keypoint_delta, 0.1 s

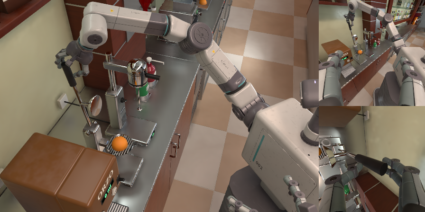R -330 665 828, -56 81 19, -77 -59 26, 44, tips 0 -30 145, 12 32 146, -12 30 146. L 227 574 290, -37 32 87, 92 0 39, 126, tips 0 75 145, 12 -74 147, -12 -74 147. Camera 2203, 0 72 69, 100 -1 0

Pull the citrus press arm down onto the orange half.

R535499488503502499496497502t500497501i500501501m500502501 L501500500500500500501499500
